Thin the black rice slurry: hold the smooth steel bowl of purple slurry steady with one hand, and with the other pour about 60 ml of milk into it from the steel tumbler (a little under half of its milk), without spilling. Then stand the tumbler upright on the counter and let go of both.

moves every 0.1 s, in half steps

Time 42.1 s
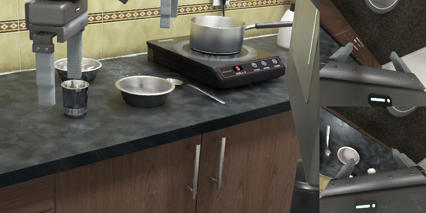C521 R509562546500600500483500402110e564461546 L467564431500600500483500401110e486457379

R500500500500500500460
R502502502502498500460
R503508506502494502460
R504516515504486503460
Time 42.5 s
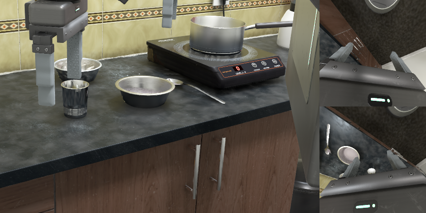C521 R509563547499600501486501401073e564461546 L467564431500600500483500401110e486458379

R507524525507480505460
R509532536511474508500
R513538540513468508500
R512542542515464508500
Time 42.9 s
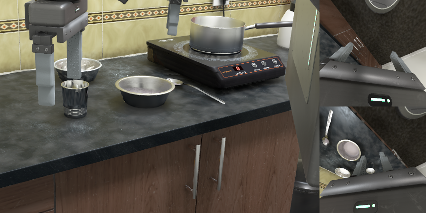C521 R511570554494599508506508401040e567466549 L467564431500600500483500401110e486458379

R512542544515464510500
R510542544515464510500
R510540544515464508500
R512542544515464508500
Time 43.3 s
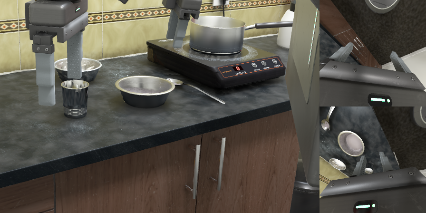C521 R513579563484598515530519407040e574474554 L467564431500600500483500401110e486458379

R512542542515464508500
R510542542515464510500e535532513
R510540542515464510500
R512540542515466510500
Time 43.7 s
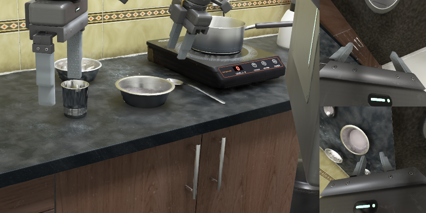C521 R515588572473594519551531420040e581481557 L467564431500600500483500401110e486457379

R512542542515464508500
R510540542515464508500
R510540542513464510500
R511542540513464510500
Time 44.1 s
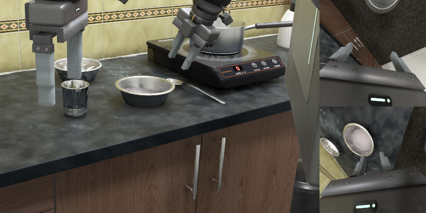C521 R518597581462591520567541439040e586487559 L467564431500600500483500401110e486458379

R511540540515464510500
R511540540515464508500
R513540540515464508500
R511538538513466508500
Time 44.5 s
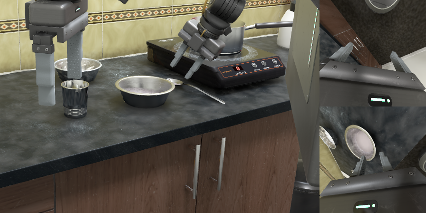C521 R520605589452586518578551462040e587493561 L467564431500600500483500401110e486457379

R510534532513470508500
R507526525509478507500
R506518517507486505500
R503508508504492503500
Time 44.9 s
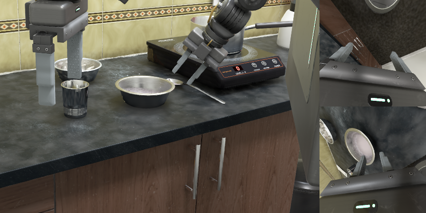C521 R521610594446583515580556477040e587499562 L467564431500600500483500401110e486457379

hold
hold
R500502500
R496508501
R492514503
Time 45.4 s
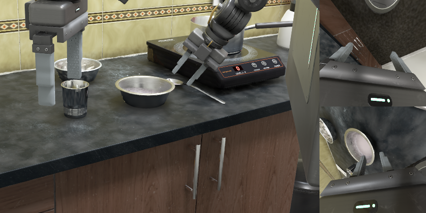C521 R521611594446583515580556478040e587501562 L467564431500600500483500401110e486457379

R483526506
R477536509
R474542511
R472542510
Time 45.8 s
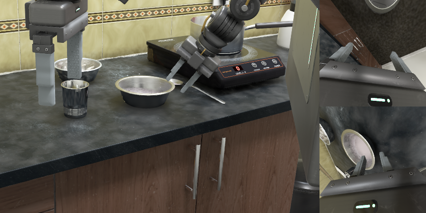C521 R517618596446583515580556478040e585509564 L467564431500600500483500401110e486457379

R477536507
R481528503500500500460
R488516502
R494510501
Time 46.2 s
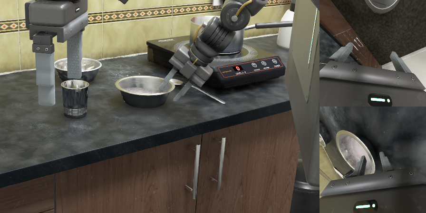C521 R513624597446583514580556478040e584517564 L467564431500600500483500401110e486457379

hold
hold
R500502500
hold
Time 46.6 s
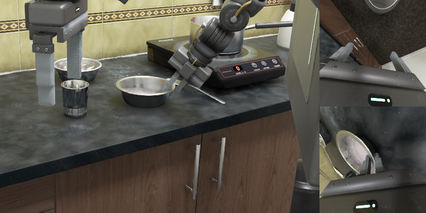C521 R512624598446583515580556478013e584518564 L467564431500600500483500401110e486457379

hold
hold
R500494500
R502484500
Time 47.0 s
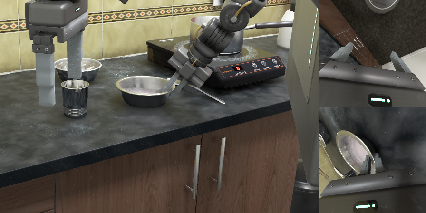C521 R512624598446583515580556478013e584518564 L467564431500600500483500401110e486458379

R500464498
R499450496
R496440485502494502500
R492440469502488502500
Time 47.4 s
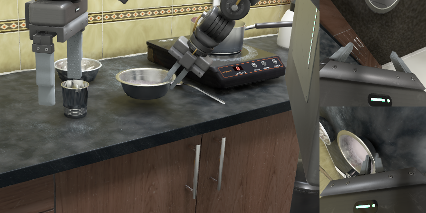C521 R512615597446583514580556479012e585510564 L467564431500600500483500401110e486457379

R485450445500482502500
R480462427500476500500
R476472410500470500500
R474478399500466502500 L500500500500500500460
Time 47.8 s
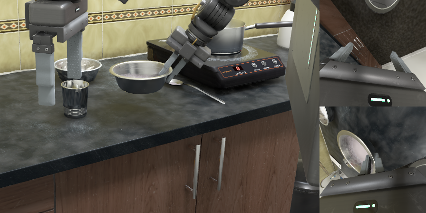C521 R509607583445583506583555492012e586502563 L467564431500600500483500401110e486457379

R472480393500464502500 L503504506504500501460
R472480393500462502500 L507508519508498499460
R472480393500462500500 L513516536514496498460
R472482393498464500500 L517522553523494497460
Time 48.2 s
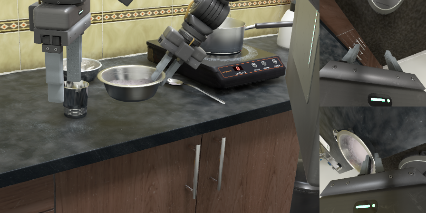C521 R503603561445583491582555515012e585501563 L468565435500600505485505401067e485459379

R472482393498464502500 L523528570529492498473
R474482393498464502500 L523532578531490498500
R474480393500464502500 L527532584533492496500
R474480393500464502500 L527532584535492497500
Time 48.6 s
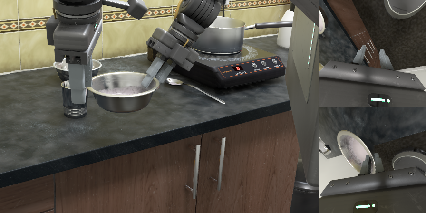C521 R498600539450583477576555535012e584506564 L473572450501597525491526404040e479468380

R474482393498462502500 L527532584535490497500
R474482395498464502500 L525532582535490499500
R477482406500468502500 L524528576531492498500
R481484421500472502500 L521522564527494498500
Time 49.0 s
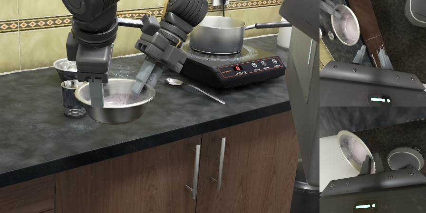C521 R493597518457583465564555553012e579525565 L478578467501588547497547412040e474479384

R486488442498480500500 L516516545520496499500e481548505
R489492460498488500500 L510510528514496500500e484538500
R495496479 L504506513e490524499
R499498492500498502500
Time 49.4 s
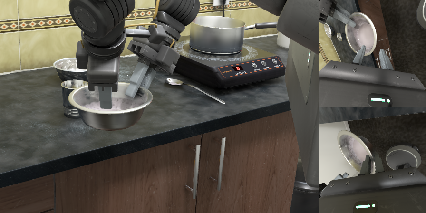C521 R490595509461583461559555559012e572536563 L480581474500583556500556417040e471487385

hold
hold
R500498500
L500502502
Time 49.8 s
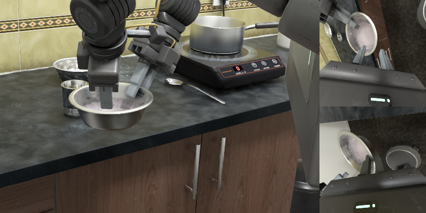C521 R491595509460583461558556559012e573536563 L480581474500583556500556417040e471487385

L499510506
L500522512
L501534518
L503544525e493554519
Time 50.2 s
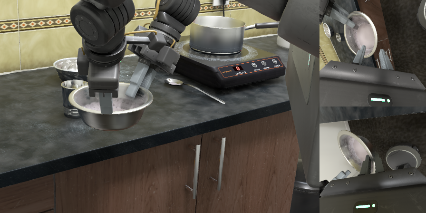C521 R491595509461583461558556559012e573536563 L480585477500583556500556417040e471491387

L500546528e493564521
L500544526
L499534522
L500524514500500500460
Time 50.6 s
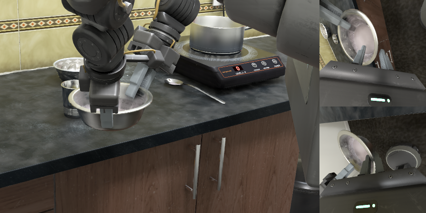C521 R490595509461583461558556559012e573536563 L480594482500583556500556417040e471501392

L501514510
L501508504
hold
hold
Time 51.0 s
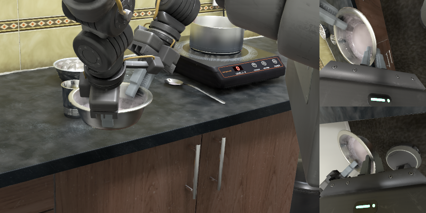C521 R491595510460583461559556559012e573535564 L480596483500583555500555417013e471503393

hold
hold
R501500496500500500528
hold
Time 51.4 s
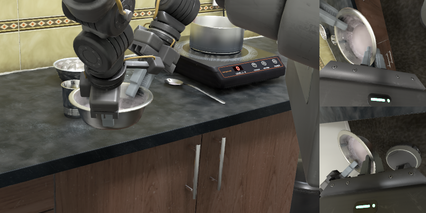C521 R491595510461583460559556559013e573536564 L480596483501583556499556417013e471503393

hold
hold
hold
hold
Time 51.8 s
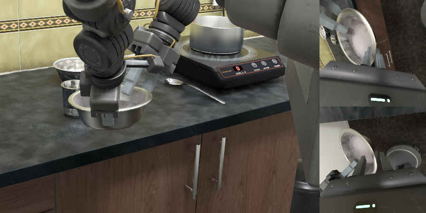C521 R491595509461583460559556559040e573536563 L480596483500583555500555417012e471503393

hold
hold
R502496500
R507488505
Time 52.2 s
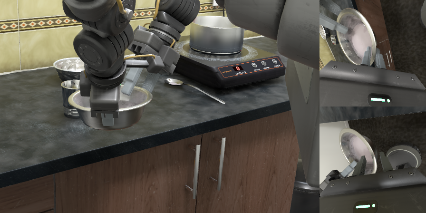C521 R491595509461583460559556559040e573536564 L480596483500583555500555417012e471503393

R512474512
R519460521502498502500
R518456531503496505540
R512460542507494507540
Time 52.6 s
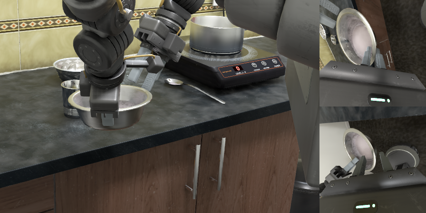C521 R494588514460583461557556560040e578524565 L480596483500583555500555417012e471503393

R501478551510490514540
R486496557515486520540
R478512559519482523534
R471520565521480525500
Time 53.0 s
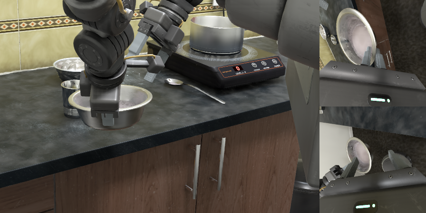C521 R492586525453581465544555571095e582512564 L480596483500583555500555417012e471503393

R469524566523480525500
R469524564522482527500
R469524562522482527500
R469524562522480527500
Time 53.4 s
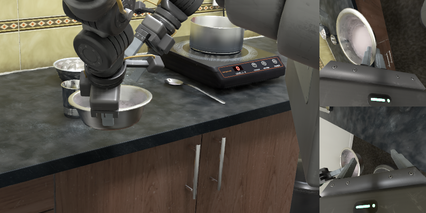C521 R486591537445577470526551582100e582512564 L480596483500583555500555417012e471503393

R467524564522480527500
R467524564522480527500
R469524564524482528500
R469524562524482528500
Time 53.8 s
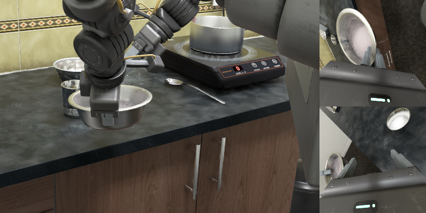C521 R479597552433569473501537593100e581519565 L480596483500583555500555417012e471503393

R469522560523482525500
R469522560523480525500
R469522562522480527500
R469522562522480527500
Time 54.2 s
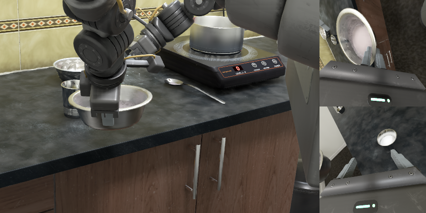C521 R472601565425560473482520596100e579530564 L480596483500583555500555417012e471503393

R470520556521482525500
R473518551519486521500
R480514540516488516500
R486508526512492512500
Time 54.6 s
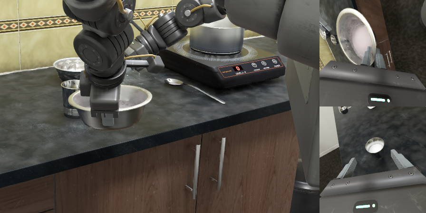C521 R467605575420552471469504595100e573541562 L480596483500583555500555417012e471503393

R492504513507496507500
R497502506
R500500500500500502500
hold
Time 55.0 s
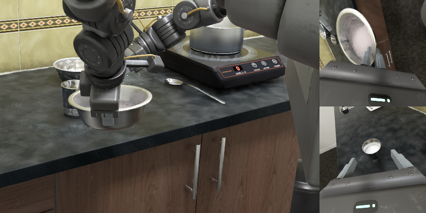C521 R466606577418550471467500594100e572543562 L480596483500583555500555417012e471503393

hold
R494506497
R488514496
R479528491
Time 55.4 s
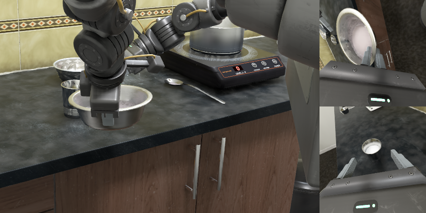C521 R465608577418550471467500594100e570544561 L480596483500583555500555417012e471503393

R471536490
R462550485
R456554484
R456552482
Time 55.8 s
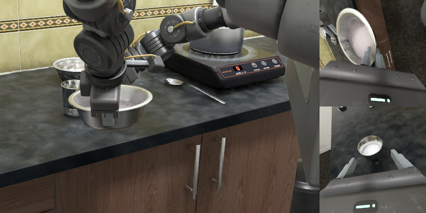C521 R458617574418550471467500594100e561552558 L480596483500583555500555417012e471503393

R460544484 L500498500502500500500
R465534487
R473522488502500500460
R483514492500500500460
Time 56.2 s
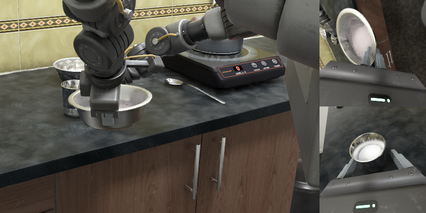C521 R450625571418550471466500594098e552558554 L480596484500583556500556417012e471503393

R488506496500500500460
R494502497500500498460
R498500498500500498460
R500500498500500500490
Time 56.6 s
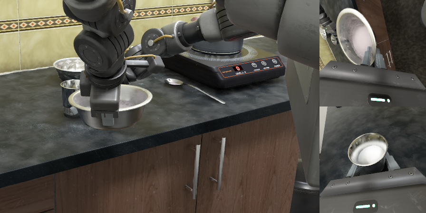C521 R449626571418550471466500594062e550559553 L480596484500583556500556417012e471503393

R502500498500500500490
R500500498500500500490
hold
R500500500
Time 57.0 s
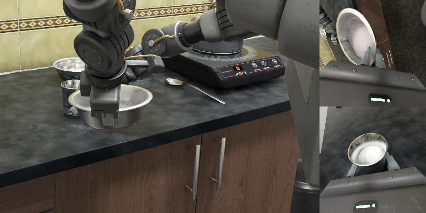C521 R449626571418550471466500594061e550559553 L480596484500583556500556417012e471503393

hold
hold
hold
hold
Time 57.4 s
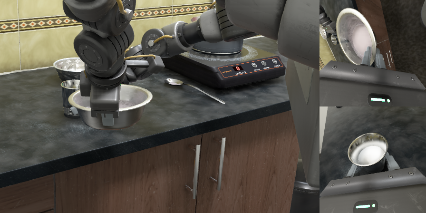C521 R449626571418550471466500594061e550559553 L480596483500583556500556417012e471503393

hold
R500492500
R500480500
R500460500
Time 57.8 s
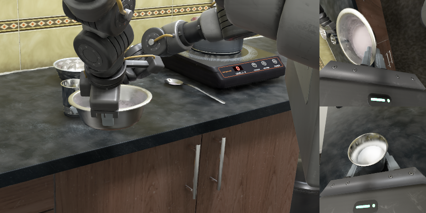C521 R449624571418550471467500594061e551558554 L480596484500583556500556417012e471503393

R503446496
R510432489
R515426480500496500500
R527428463503492496500
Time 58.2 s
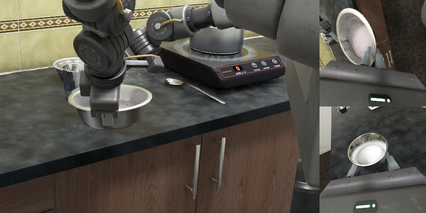C521 R450612569419550470466500594061e558551558 L480596484500583556500556417012e471503393

R539434449503490496500
R552440434501488494500
R559442425501486494500
R562444420501484494500
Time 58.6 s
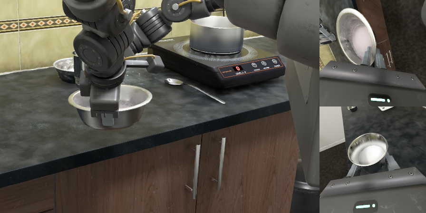C521 R459600557423554466459500591061e571539563 L480596484500583555500555417012e471503393

R562446418501484494500
R560446419501484492500
R562444420501484492500
R562444420501484492500
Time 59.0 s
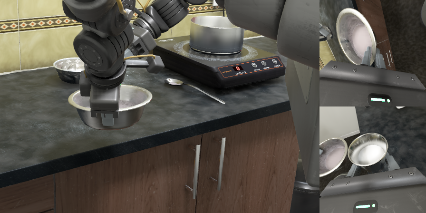C521 R472589541430558459450501586061e580523565 L480596484500583555500555417012e471503393

R564446420501486494500
R562446420501484494500 L500498498
R562450420501484492500
R561462422501484492500
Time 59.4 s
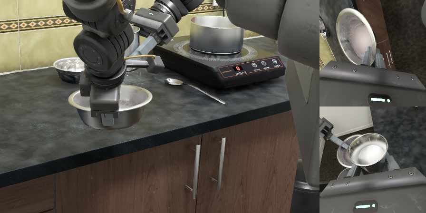C521 R485578524438562453441503581061e586508564 L480596484500583556500556417012e471503393

R559480423501486494500
R554500431501488494500
R544514442501488494500
R534518458
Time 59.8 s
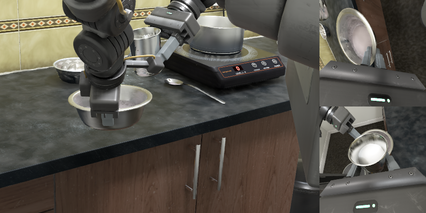C521 R496577510445566448435505575061e588502562 L480596483500583556500556417012e471503393

R522516473500494498500
R510508487
hold
hold
